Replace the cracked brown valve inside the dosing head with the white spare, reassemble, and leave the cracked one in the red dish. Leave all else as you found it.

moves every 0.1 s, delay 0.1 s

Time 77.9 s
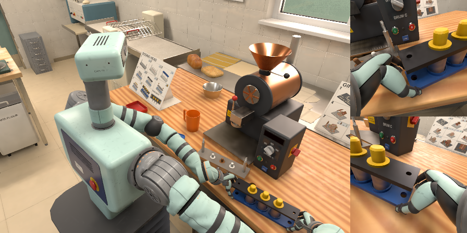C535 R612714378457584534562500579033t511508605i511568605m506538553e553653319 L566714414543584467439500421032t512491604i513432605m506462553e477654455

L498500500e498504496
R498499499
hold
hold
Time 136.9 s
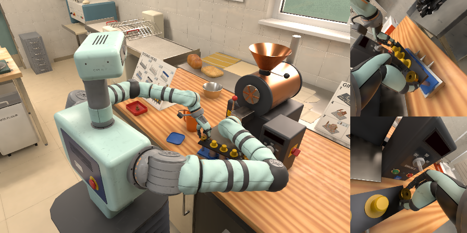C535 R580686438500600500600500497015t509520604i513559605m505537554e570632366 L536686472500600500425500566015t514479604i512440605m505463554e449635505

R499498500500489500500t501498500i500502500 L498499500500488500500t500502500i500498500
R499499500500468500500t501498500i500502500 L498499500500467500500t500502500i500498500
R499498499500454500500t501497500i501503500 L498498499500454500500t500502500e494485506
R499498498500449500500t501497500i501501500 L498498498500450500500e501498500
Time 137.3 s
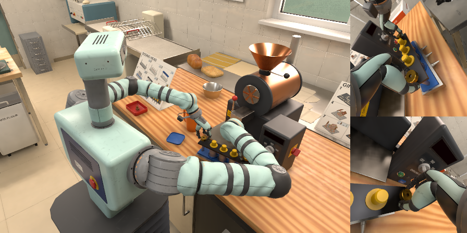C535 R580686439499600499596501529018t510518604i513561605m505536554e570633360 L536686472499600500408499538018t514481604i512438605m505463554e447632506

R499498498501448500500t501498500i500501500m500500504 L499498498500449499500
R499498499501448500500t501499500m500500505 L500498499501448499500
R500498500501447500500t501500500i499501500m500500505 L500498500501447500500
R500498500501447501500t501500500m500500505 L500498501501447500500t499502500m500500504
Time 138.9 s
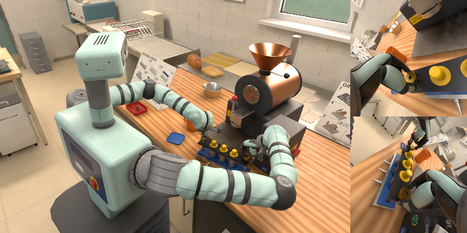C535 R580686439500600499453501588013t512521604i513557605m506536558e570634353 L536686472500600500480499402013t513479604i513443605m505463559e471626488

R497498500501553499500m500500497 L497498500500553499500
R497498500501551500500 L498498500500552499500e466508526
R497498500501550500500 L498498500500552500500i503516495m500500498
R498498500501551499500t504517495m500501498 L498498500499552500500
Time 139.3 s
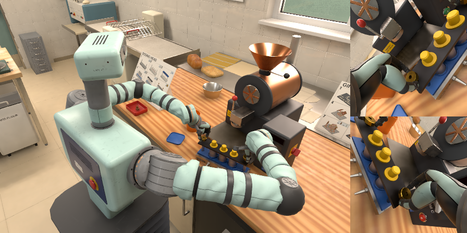C535 R580686438500600498530502595013t511521604i512557605m506536555e570627344 L536686472499600501416499446013t515478604i512442605m505463556e457632500

R498497501501552499500 L498498500499552499500t498484495m500500498
R498497501500554499500 L498498501499553499500
R498497501500554499500 L498498501499553500500
R498498501500553499500 L498498501499553500500t500485496i503518495m500499499
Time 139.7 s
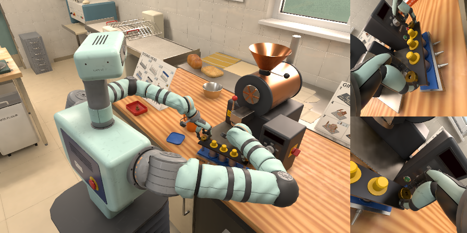C535 R580686438499600500589501545013t511521604i512557605m506537553e570630352 L536686472499600501403498523012t513478604i513441605m505463554e447632507

R498497502499543498500t502510498i501491498 L499498501498543499500t500492498i501510498
R498497502499522498500t500501500i500499500 L499498500498522499500t500499500i500501500m500500501
Rt500499500i500501500 Lt500501500i499499500m500501501
Rt501499500i500501500 Lt500501500i500499500
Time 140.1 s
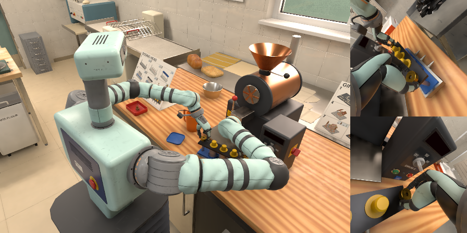C535 R580686438500600500600500497015t509520604i512559605m506537553e570631366 L536686472500600500425500566014t513479604i513440605m505463554e449635505

R499498500499490500500t502498500i501501500 L498498500500489500500t500502500i500498500
R499499500500470500500t501498500i500502500 L498499500500469500500t499502500i500498500
R499498499500455500500t501497500i500502500 L498499499500455500500t500502500e494486506
R499498498500449500500t500498500i500501500 L498498498500451500500e500501500
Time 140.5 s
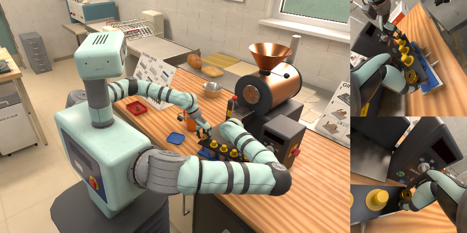C535 R580686439500600499596501527019t511518604i512561605m506537553e570631361 L536686472499600500408499540017t513481604i513437605m505464554e447632506

R499498498501448500500t501498500i500501500m500499504 L499498498500449500500
R499498499501449500500m500500505 L500498499500448499500
R499498500500449501500t501499500i500501500m500500505 L500498500501449499500
R500499500500449501500t501500500m500500505 L500499501501449500500t499502500m500500503
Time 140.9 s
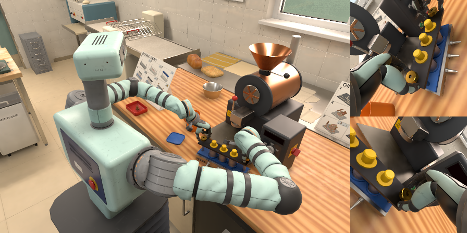C535 R579686438500600498550501587021t511516604i512562605m506537557e570629346 L536686472500600499407499464018t513482604i513437605m505464554e450632505

R501498501501449501500t501500500m500500504 L499498501501449500500m500500505
R500497500501449501500i500501500 L498498499501448501500t500502500m500500505
R499497500501445501500 L499499499501445501500m500500505e539485466
R498497501501449501500t500504500i500496500m500500501 L499498499501450501500t500497500i500504500
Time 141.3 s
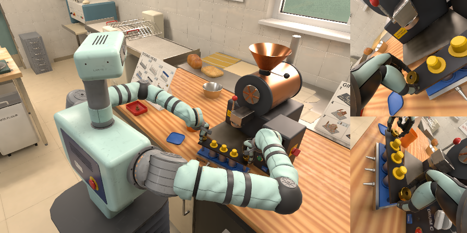C535 R580686438501600498473502596021t512516604i512563605m506537562e570629346 L536686472500600498460499408020t513483604i513437605m505464559e463631495

R497497501501471501500t500509500i500490500 L498497499501472501500t500491500i500510500
R497498501t500502500i500498500 L497497500501492501500t500498500i500503500
Rt501507499i501493499m500500499 Lt501493499i501507498m500500499
R497498500500500500500t501512497i502488497m500500497 Lt501486496i502513496m500500497
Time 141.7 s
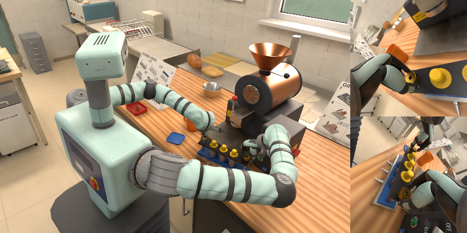C535 R580686439500600500441500580016t512520604i512559605m506537562e570633354 L536686472500600500495500400016t513481605i512441606m505464562e472626487

Rt502517495i503484495 Lt501483496i502514496
Ri502486496m500500497 Lt500489498i501508498m500500497
R498498499500507500500t502518495i502484495m500500497 L498498500500507500500t499494499i501504499m500500497
R498498499499530500500 L498499500500529500500
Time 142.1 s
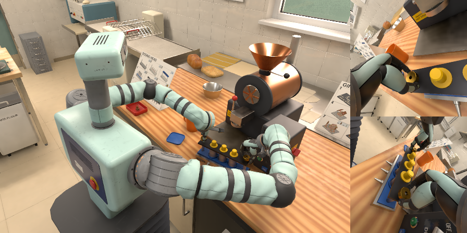C535 R580686439500600500442500581013t512521604i513558605m506537559e570633354 L536686472500600500493500400014t514480604i513442605m505464558e472626486

R498498500499549500500m500500497 L498499500500548500500i501505499m500500497
R497498500501552499500 L497498500500553499500t500491498i501507499
R497498500501550499500 L497499500499551499500t500489498i501509498m500500498
R497498500501550500500t504517495m500500498 L498499500499550500500t499489497i501512497m500499498e468504523
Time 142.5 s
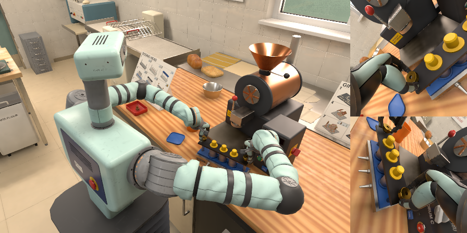C535 R580686438501600499506501600013t511522604i512557605m506537555e570627345 L536686472500600500432500427013t514479604i513441605m505464555e461632497

R497498500501550500500 L499499500500551500500t499488497i501514496
R497498501501551499500 L498499500500552499500t499486496i502516495
R498497501501553499500m500501499 L498498500499553499500t500486496m500499499
R498497502500554499500 L498498501498553500500
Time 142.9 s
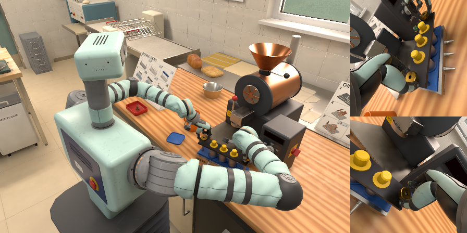C535 R580686438499600499574501567013t511522604i512557605m506537554e570627348 L536686472499600501400499496013t513478604i512442605m505463553e449633505

R498497502500554499500 L498498501499554500500
R498497502500548498500t504512497i502489497 L499498501499549499500t501491497i502511497
R498497502499528498500t502504499i501497499 L499498500498528498500t500497499i501503499
Rt501500500i500501500 L498498500499509499500t499500500i500499500
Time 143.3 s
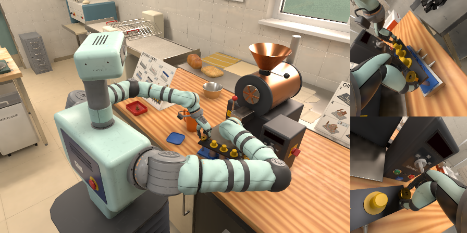C535 R580686438500600500600500501014t510521604i512557605m506538553e570630364 L536686472500600501423499564014t514478604i513442605m505462553e449634505

Rt501499500i500501500 Lt499501500i500499500
R499497500500495500500t502498500i500501500 L498498499500495500500t499502500i500499500
R499498500500477500500t501498500i500502500e502499481 L499499500500476500500t500503500i500498500
R498499500500458500500t501497500i500503500 L499499500500458500500e493485507
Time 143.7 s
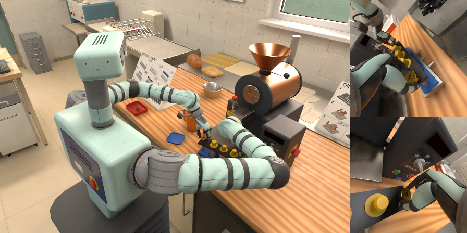C535 R580686439500600500600500506018t511518604i512560605m506538553e570629366 L536686472500600501419499559017t513480604i512439605m505462553e448635505

R498498499500450500500i500502500 L498498498500451500500t500502500i500498500e496498502
R499498498501449500500m500499503 L498498498500449500500t500502500i500499500m500501502
R500498499501449500500t501499500i500501500m500499506 L499498499500449499500i500501500m500501504e512508492
R500499499501448501500m500499506 L500499500501449499500t500502500i500501500m500500505
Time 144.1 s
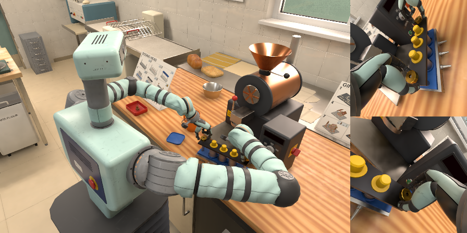C535 R579686438500600499570501572021t511516604i512562605m506537555e571628351 L535686472499600500401499489020t513482604i512437605m505463554e447632506

R500499500500449501500m500500505 L500499500501449500500m500500505
R500498500501451501500m500500504 L499498500501450500500i500499500m500500505
R500497501501451501500e499516505 L499498500501450500500m500501504
R499497501501448501500 L498499500501448501500e538486469
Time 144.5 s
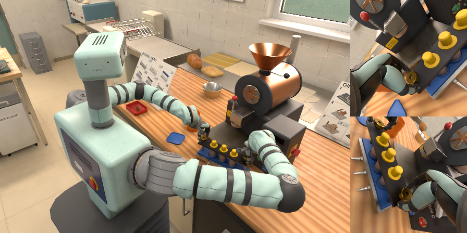C535 R580686438501600498501502600021t512516604i512563605m506536561e570625345 L536686472500600499436499423021t513484604i512437605m505463560e458633499

R498498500501445501500t501501500i501499500 L498498499501446501500t500500501i500501500m500500502e539477465
R498498500501462501500t501506500i501493500 L499497499501462501500t500494500i500507500
R498498501501485501500t500508500i500491500 L498497500501485501500t500492500i500509500
R497497501500497500500t500504500i500497500 L497498500t500495500i501504500m500500499
